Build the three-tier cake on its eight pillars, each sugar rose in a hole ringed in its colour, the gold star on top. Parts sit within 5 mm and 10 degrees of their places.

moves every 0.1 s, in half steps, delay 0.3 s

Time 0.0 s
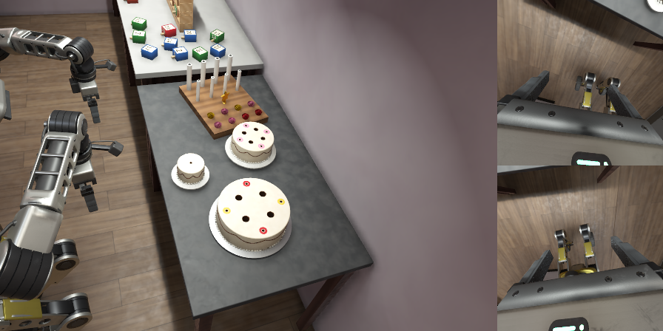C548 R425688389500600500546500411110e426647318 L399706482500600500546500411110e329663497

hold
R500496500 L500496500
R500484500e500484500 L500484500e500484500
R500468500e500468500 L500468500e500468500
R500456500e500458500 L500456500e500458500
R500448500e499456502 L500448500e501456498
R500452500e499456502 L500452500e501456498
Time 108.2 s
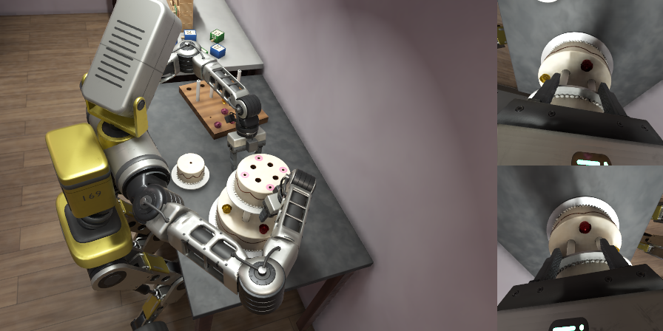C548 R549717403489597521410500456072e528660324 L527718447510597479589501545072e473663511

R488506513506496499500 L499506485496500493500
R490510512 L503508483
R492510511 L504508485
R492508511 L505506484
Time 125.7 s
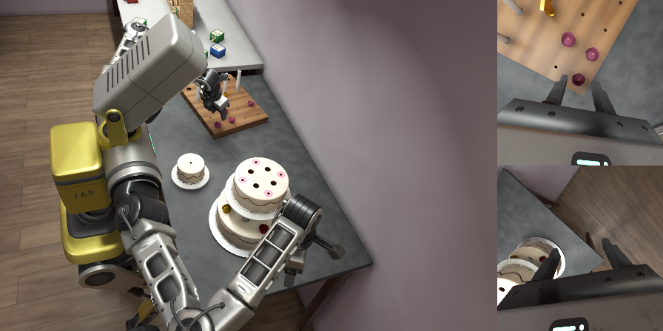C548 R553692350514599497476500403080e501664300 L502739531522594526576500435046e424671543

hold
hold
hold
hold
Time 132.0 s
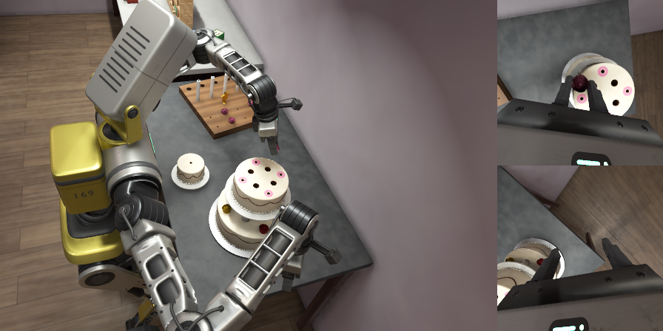C548 R553697350514599497476500403080e500666300 L548689438533594497491500400029e487646498

L508520486
hold
hold
hold
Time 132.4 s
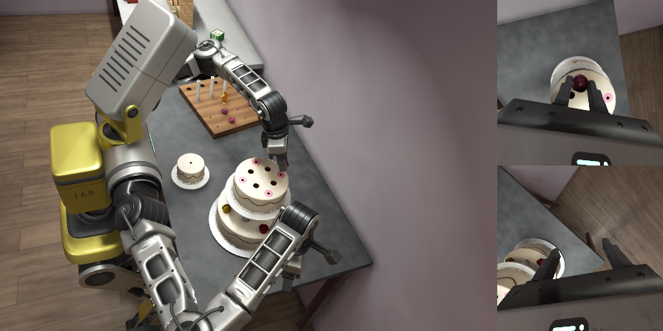C548 R553698350514599497476500403080e500666300 L552692429533594496488500401029e491647489

L501506501
L501512501
L500520503
L500524503
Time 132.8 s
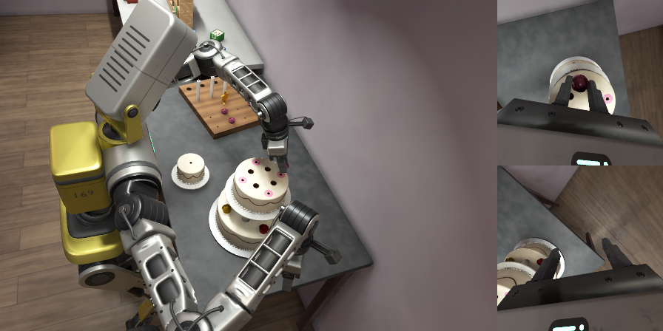C548 R553697350514599497476500403080e500666300 L552693429534594496488500401029e491648489

L501530501
L500530500
L500522500
hold
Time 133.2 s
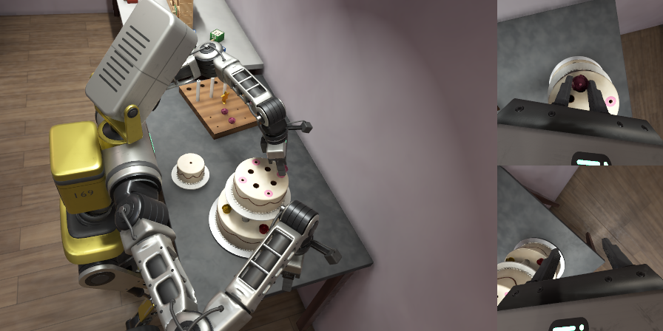C548 R553697350514599497476500403080e500666300 L553697429534594496488500401029e492650490

hold
hold
L501502501500500500513
hold
hold
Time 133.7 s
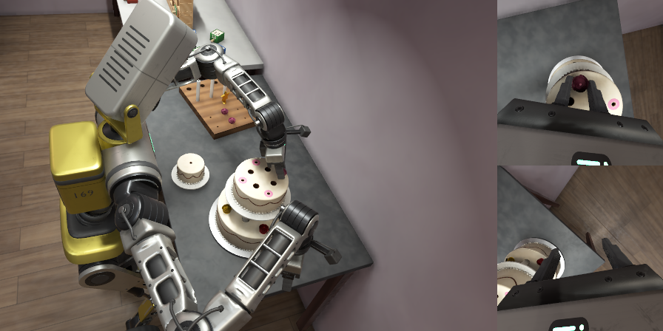C548 R553697350514599497476500403080e500666300 L552700429534594496488500401029e492651490

hold
L499488499
L500466500
L499450504
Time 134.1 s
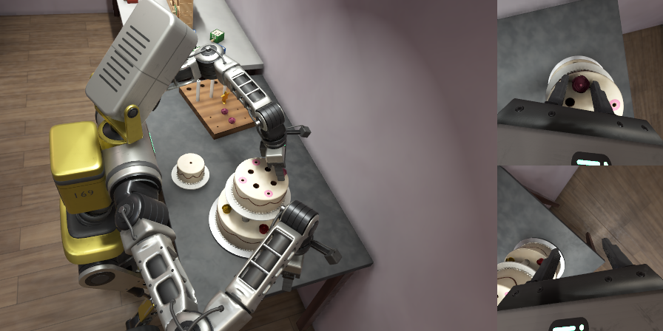C548 R553697350514599497476500403080e500666300 L553700429534594496488500401042e492651490

L496446510
L489458531500498500500
L481478560500496500500
L472500585500494500505
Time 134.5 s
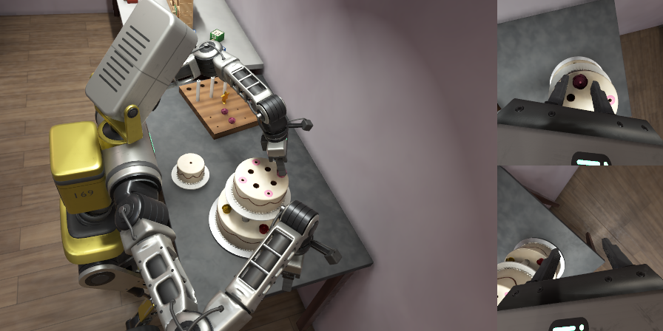C548 R553697350514599497476500403080e500666300 L552690431534594496488500401042e491647490

L470516596500490500500
L468528601500486500500
L470532599500482500500
L468536598500480500500
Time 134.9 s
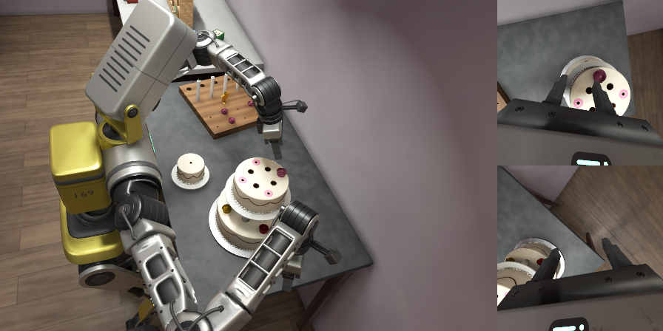C548 R553697350514599497476500403080e500666300 L547690446534594497493500400047e484647504

L468538598501478501500
L468540598501476501500e445518558
L468542598499474501500e443518553
L468542595500474500500
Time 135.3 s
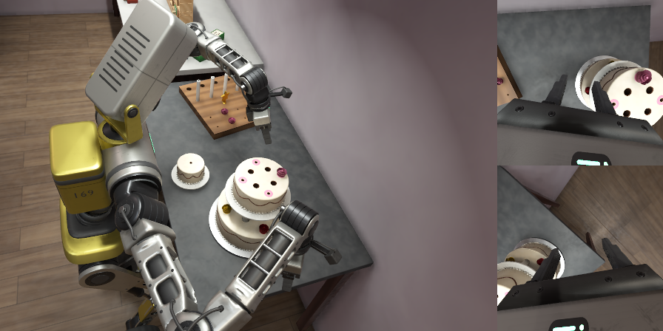C548 R553697350514599497476501403080e500666300 L540697467535594502507500400047e474652520

L468544595501472501500
L468546595501472501500
L471546595500474500500
L470548594500474500500
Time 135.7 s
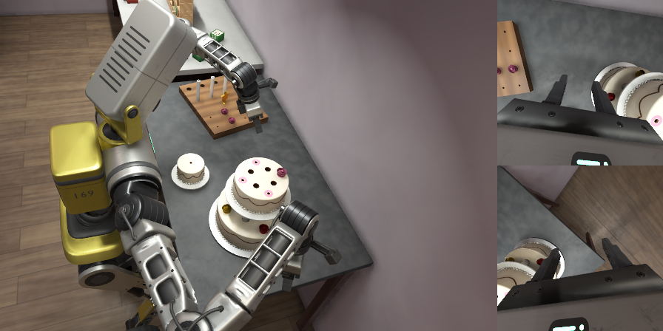C548 R553697350514599497476500403080e500666300 L533708490533594510529500404047e461657531

L470550594500474500500
L470552591500476500500
L470552591500478500500e449520517
L471556589501480501500
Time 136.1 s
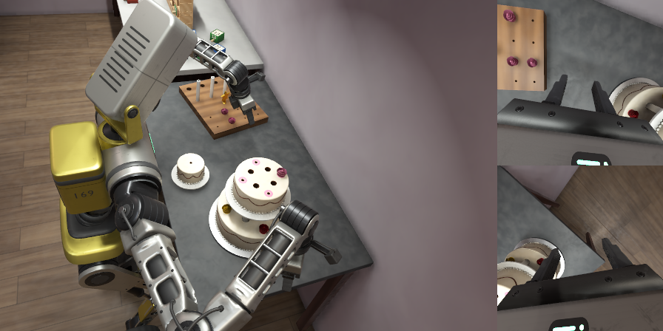C548 R553697350514599497476501403080e500666300 L527717508531594515544500410047e449663538

L471558587500484500500
L472562582500486500500
L475566577500490500500
L482564558500494500500
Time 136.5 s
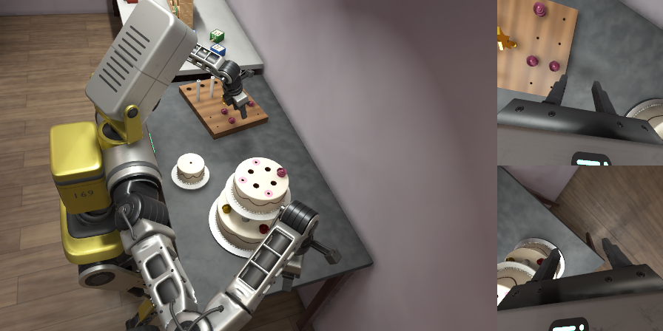C548 R553697350514599497476501403080e500666300 L521729527528594519557500418047e438668541

L488554535
L493536516
L497518506
hold
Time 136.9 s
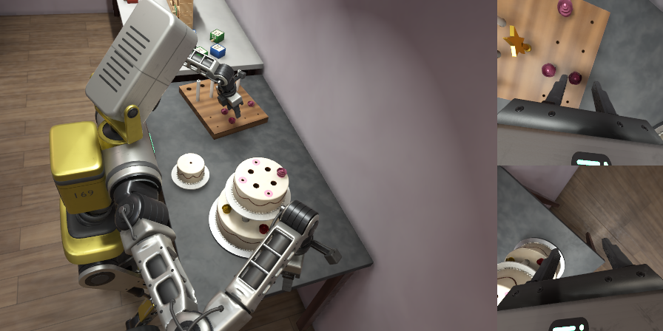C548 R553697350514599497476500403080e500666300 L517742540527594520561499421047e433673542

L500500500500498500500
L501498499
L501498499
L501508499
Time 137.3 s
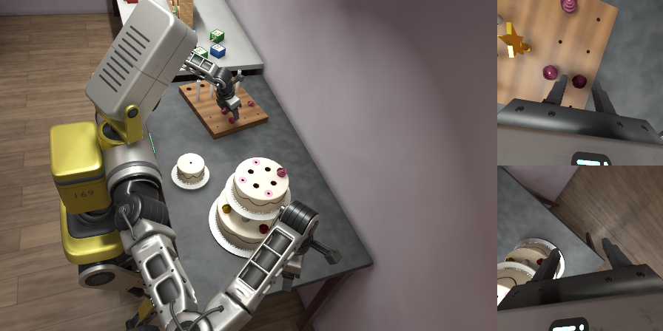C548 R553697350514599497476500403080e500666300 L516744540527594521562500421047e433674542

L500524497
L500534497
L501534499
L501526499
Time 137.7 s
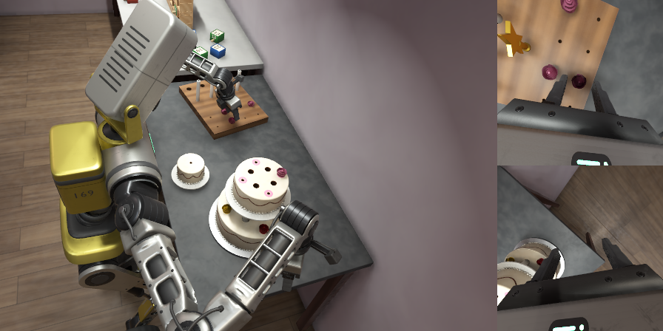C548 R553697350514599497476500403080e500666300 L516747540527594521562500421047e434674542

L500514500
hold
hold
L500500500500500500480
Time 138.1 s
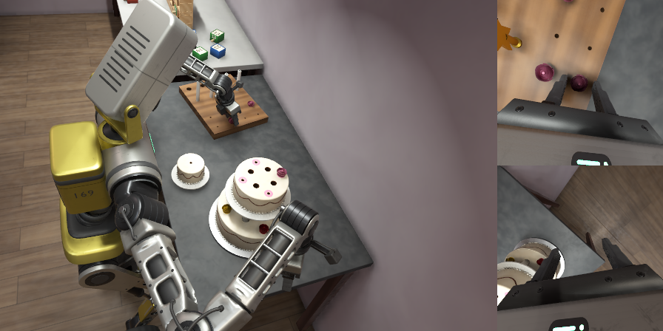C548 R553697350514599497476500403080e500666300 L517752540527594521562500421047e435676542

hold
hold
hold
L500496500
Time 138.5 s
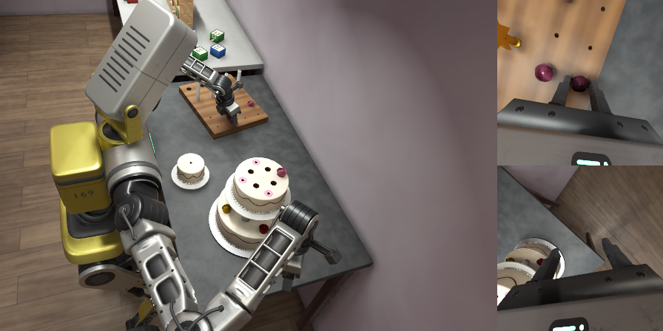C548 R553697350514599497476500403080e500666300 L517752540527594521562500421029e435676542

L500476500
L500454500e492480503
L500440500
L500434497
L501424487500502500500
